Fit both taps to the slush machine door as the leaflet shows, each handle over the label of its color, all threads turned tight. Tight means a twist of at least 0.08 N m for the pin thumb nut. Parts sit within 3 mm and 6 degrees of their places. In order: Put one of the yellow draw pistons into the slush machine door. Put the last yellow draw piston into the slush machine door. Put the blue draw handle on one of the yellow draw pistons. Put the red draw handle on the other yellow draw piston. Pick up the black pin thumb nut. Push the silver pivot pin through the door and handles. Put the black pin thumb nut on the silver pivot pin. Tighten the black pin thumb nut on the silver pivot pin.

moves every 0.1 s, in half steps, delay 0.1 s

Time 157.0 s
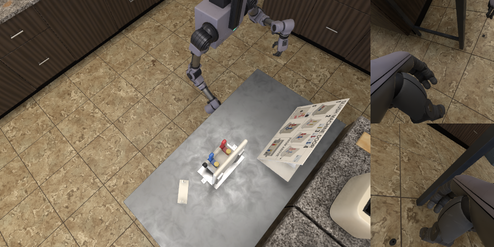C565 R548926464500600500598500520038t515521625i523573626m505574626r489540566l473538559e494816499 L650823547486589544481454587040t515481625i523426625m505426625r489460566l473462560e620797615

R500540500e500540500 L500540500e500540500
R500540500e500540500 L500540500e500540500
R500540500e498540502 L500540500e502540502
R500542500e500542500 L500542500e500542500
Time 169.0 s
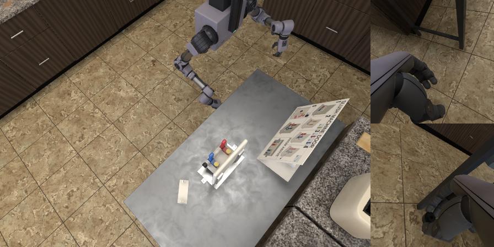C565 R537899471500600500598500518018t515530625i522563626m505562625r488543555l472540551e471808518 L650822547486589544481454587040t515481625i523426625m505426625r489460566l473462560e624796617

R500458500e498458500 L500458500e500458500
R500458500e498458500 L500460500e498460500
R500460500e498460500 L500460500e500460500
R500460500e500460498 L500460500e500460500
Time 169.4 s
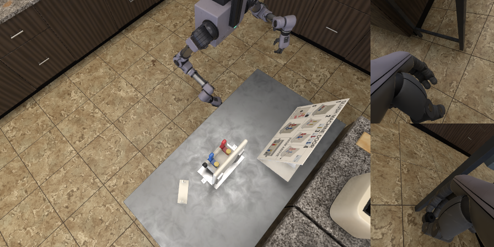C565 R537890471500600500598500518018t515530625i522563626m505562625r488543555l472540551e471799518 L650814547486589544481454587040t515481625i523426625m505426625r489460566l473462560e624788617

R500460500e500460498 L500460500e500460500
R500460500e500460500 L500460500e500460500
R500460500e500460500 L500460500e500458500
R500460500e500460498 L500460500e500460500
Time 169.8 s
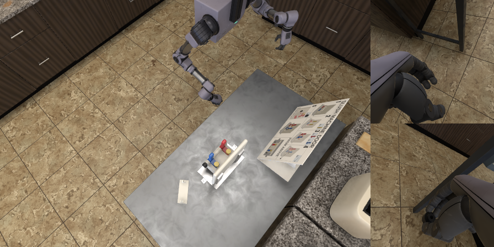C565 R537881471500600500598500518018t515530625i522563626m505562625r488543555l472540551e471790518 L650805547486589544481454587040t515481625i523426625m505426625r489460566l473462560e624779617

R500460500e500460500 L500460500e502458502
R500460500e500460498 L500460500e500460500
R500458500e500458500 L500458500e500458500
R500460500e500458498 L500460500e498462498
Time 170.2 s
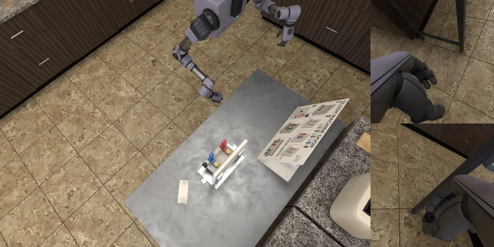C565 R537873471500600500598500518018t515530625i522563626m505562625r488543555l472540551e471782518 L650796547486589544481454587040t515481625i523426625m505426625r489460566l473462560e624770617

R500460500e500460498 L500460500e498460500
R500460500e500460500 L500460500e500458500
R500460500e500460500 L500460500e500460500
R500466500e500462498 L500466500e494466496
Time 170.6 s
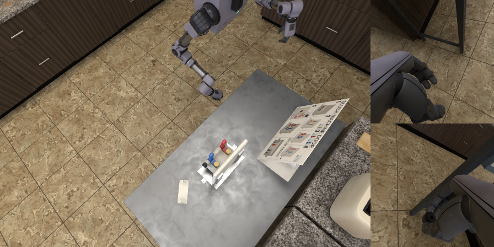C565 R537863471500600500598500518018t515530625i522563626m505562625r488543555l472540551e471773518 L650787547486589544481454587040t515481625i523426625m505426625r489460566l473462560e624761617

R500472500e504464496 L500472500e486474492
R500478500e504472496 L500478500e488480494
R500484500e500482498 L500484500e496486498
R500492502 L500492500e500492500
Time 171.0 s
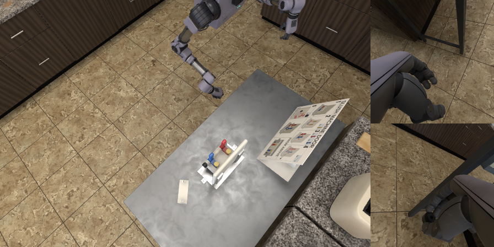C565 R537857471500600500598500518018t515530625i522563626m505562625r488543555l472540551e472765517 L650781547486589544481454587040t515481625i523426625m505426625r489460566l473462560e622755616

hold
R500498500
hold
L500498500
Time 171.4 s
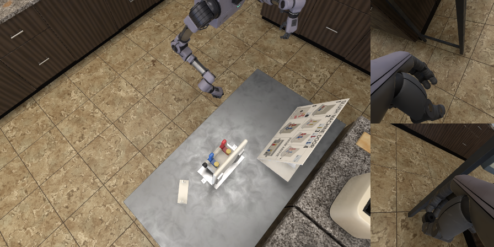C565 R537856471500600500598500518018t515530625i522563626m505562625r488543555l472540551e472764517 L650780547486589544481454587040t515481625i523426625m505426625r489460566l473462560e622754615

hold
R500496500 L500496500
R500490500e498490500 L500490500e500490500
R500480500e498478500 L500480500e500480500
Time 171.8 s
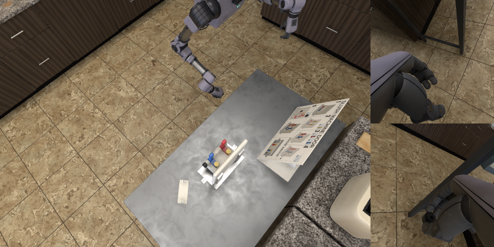C565 R537856471500600500598500518018t515530625i522563626m505562625r488543555l472540551e472763517 L650779547486589544481454587040t515481625i523426625m505426625r489460566l473462560e622753616

R500468500e500468500 L500470500e498468500
R500458500e498460500 L500460500e502458502
R500452500t502510497e496456502 L500450500e510448506
R500448500e496456502 L500446500e514444508
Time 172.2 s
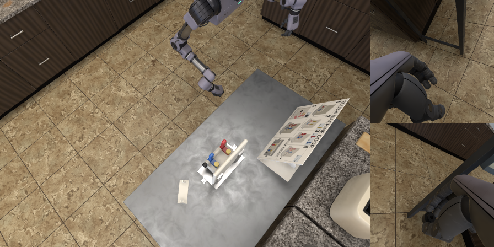C565 R537849471500600500598500518018t515530625i522563626m505562625r488543555l472540551e472758517 L650773547486589544481454587040t515481625i523426625m505426625r489460566l473462560e622747616

R502454500e498458500 L500454500e508452504
R500460500e500460500 L500460500e502458502
R500458500e498458500 L500460500e500458500
R500458500e498458500 L500458500e500458500
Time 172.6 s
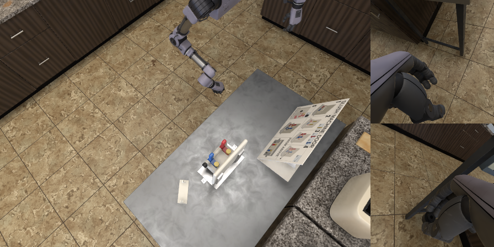C565 R537839471500600500598500518018t516530624i522563626m505562625r488543555l472540551e471748518 L650762547486589544481454587040t515481625i523426625m505426625r489460566l473462560e624736617

R500462500e500460498 L500462500e498462500
R500460500e500460498 L500458500e500458500
R500462500e500460498 L500462500e498462498
R500460500e500460498 L500462500e498462498
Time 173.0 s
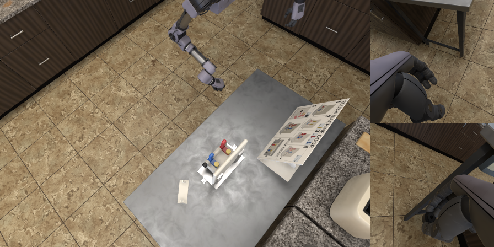C565 R537830471500600500598500518018t516530624i522563626m505562625r488543555l472540551e471739518 L650753547486589544481454587040t515481625i523426625m505426625r489460566l473462560e624727617

R500460500e500460500 L500460500e500460500
R500460500t501510497i499493497e500460500 L500460500e500458500
R502460500t501511497e500460500 L500460500e502458500
R500460500e500460498 L500462500e498462500
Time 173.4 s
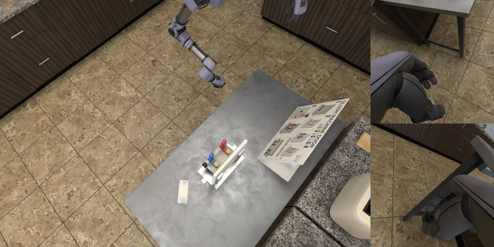C565 R537821471500600500598500518018t516530624i522563626m505562625r488543555l472540551e471730518 L650745547486589544481454587040t515481625i523426625m505426625r489460566l473462560e624719617

R500460500e498460500 L500458500e500460500
R500460500e500460498 L500460500e500460500
R500464500m500496498e500462498 L502464500e496464498
R500470500t501512497e502462496 L500470500e488472494
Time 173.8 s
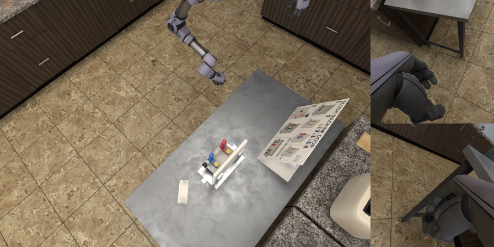C565 R537812471500600500598500518018t516530624i522563625m505562625r488543555l472540551e471721518 L650736547486589544481454587040t515481625i523426625m505426625r489460566l473462560e624710617

R500480500e502472496 L500480500e486482492
R500490500 L498492500e492492496
hold
L500498500
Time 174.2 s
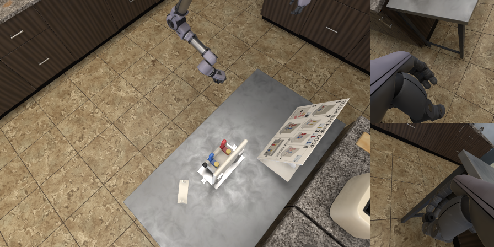C565 R537808471500600500598500518017t515530624i522563625m505562625r488543555l472540551e472716517 L650732547486589544481454587040t515481625i523426625m505426625r489460566l473462560e622706616

hold
hold
R508488506508504496500 L496504494500492504500t500499500i500501500m500501500
R518472510518506492500 L492510486498482510500
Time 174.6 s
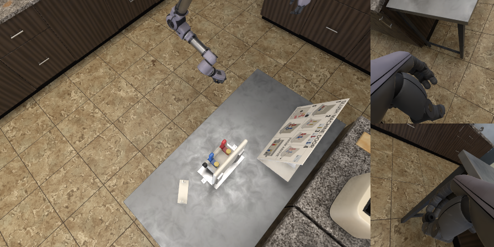C565 R537808471500600500598500518017t515530624i522563625m505562625r488543555l472540551e472716517 L650731547486589544481454587040t515481625i523426625m505426625r489460566l473462560e622706616

R528456514530510486500 L484520478496472518500
R540442522540514482500t501513496i499492498m500495498 L480526472494462522500
R548432528548518478500 L474532466494452526500
R552424530554520474500 L472536462494448530500
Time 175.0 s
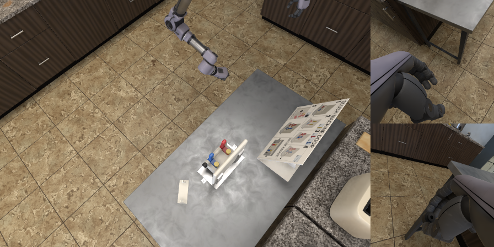C565 R543799476510598520599488509017t515530624i522563625m505562625r488543555l472540551e469715514 L647735542467587537469453583038t515480625i523427625m505426625r489460566l473462560e618710612

R554422532556520474500 L472534458494448532500
R556422534558520474500 L472532458498448534500
R556424534556520472500 L472530458500448534500
R558426532556520472500 L472530454500448534500
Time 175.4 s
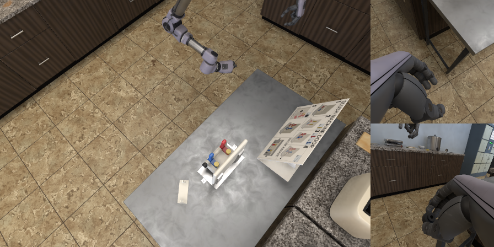C565 R557779485535575557594470483017t515530624i522563625m505562625r488543555l472540551e466715510 L638743531433573511450444565038t515480625i523427625m505427625r489460566l473462560e610717605

R570434525558520474500 L472530454502448536500
R582446513554520476500 L472528454502450538500
R592458499548518476500 L472526454504450540500
R590472491542514480500 L474524454506454540500
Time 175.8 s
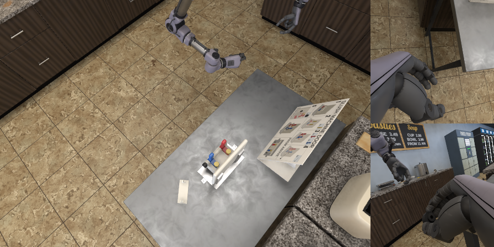C565 R572766490553544572584466459017t515530624i522563625m505562625r488543555l472540551e472718511 L632748521417554486446430546038t515480625i523427625m505427625r489460566l473462560e604721600

R594482483538512482500t501511497i499493498m500496499 L472526452508454542500
R592488479532512486500t501509498m500497499 L472524452508454540500
R584490479528512488500t501511497m500496499 L472524454510456542500
R574490481526510488500t502512497i499492498m500495498 L472522454512460544500
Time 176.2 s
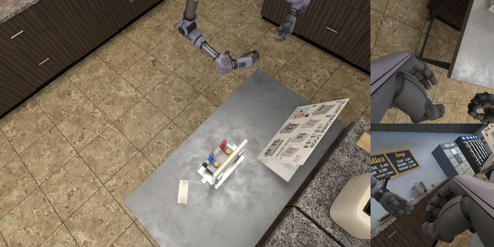C565 R593760487565514575575469441018t515530624i522563625m505562625r488543555l472540551e490724510 L626753510414529458458412525038t515480625i523427625m505427625r489460566l473462560e596724593

R558494484520508490500t502513496 L474518458512466540500
R538496490512506494500 L478516464510470534500
R518498496m500495498 L480514472508474528500
Ri499491497 L484510478506480522500
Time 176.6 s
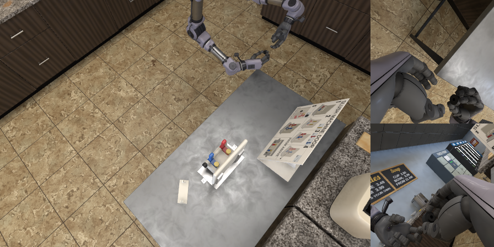C565 R606758484569497572569473433017t515530624i522563626m505562625r488543555l472540551e501726507 L621756499423508437483402509038t515480625i523427625m505427625r489460566l473462560e589726587

R500500500 L490506484504486516500
L494504488504490510500
R500500502502500500500 L496502494502496506500
hold
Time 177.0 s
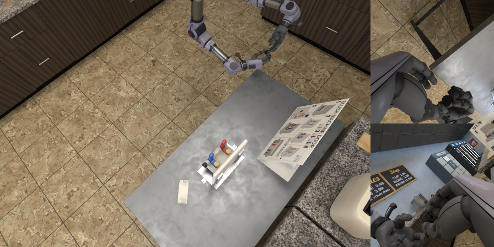C565 R606758484570497572569474432017t515530624i522563625m505562625r488543555l472540551e502726507 L618758495431500428496400503038t515480625i523427625m505427625r489460566l473462560e586727584

hold
R500500500
L500500500
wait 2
L498500500
hold
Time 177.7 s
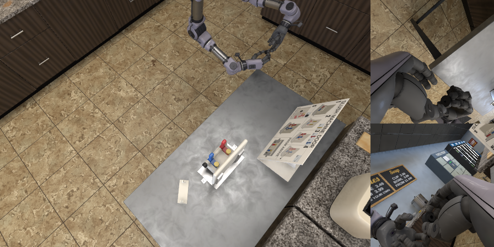C565 R606758484570497572569474432017t515530624i522563625m505562625r488543555l472540551e502726507 L618758495431500428496400504038t515480625i523427625m505427625r489460566l473462560e586727584

hold
hold
B500498500
B500494500
B501488500
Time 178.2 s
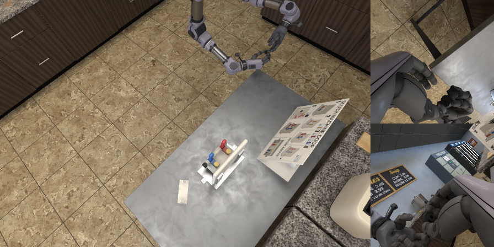C565 R606758483570497572569474432017t515530624i522563625m505562625r488543555l472540551e501726506 L618758495431500428496400504038t515480625i523427625m505427625r489460566l473462560e585727583

B502480500
B502473499
B503468499
B503462499
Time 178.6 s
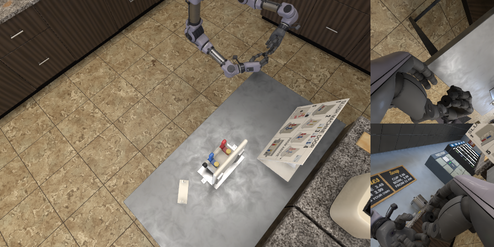C565 R601758477570497572569474432017t515530624i522563625m505562625r488543555l472540551e497726501 L613758489431500428496400504038t515480625i523427625m505427625r489460566l473462560e580727578

B503456500
B504451500
B504447499
B505443499
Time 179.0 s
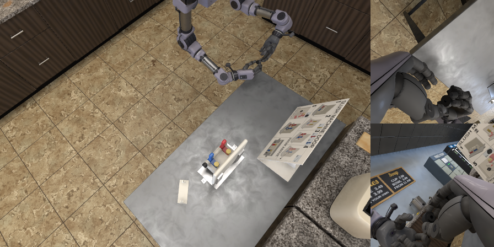C565 R587758460570497572569474432017t515530624i522563625m505562625r488543555l472540551e481726482 L599758472430500428496400504038t515480625i523427625m505427625r489460566l473462560e565727558

B505440499
B505436499
B505432499
B505431499
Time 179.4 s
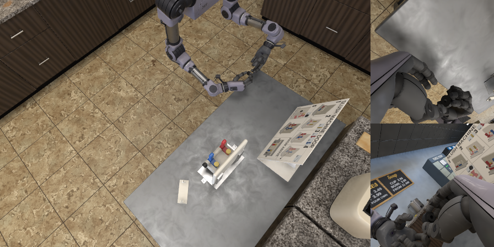C565 R572758442570496571568474432017t515530624i522563625m505562625r488543555l472540551e467726466 L584758453430500428496400504038t515480625i523427625m505427625r489460566l473462560e552727542

B506430498
B506429498
B506428499
B505429499
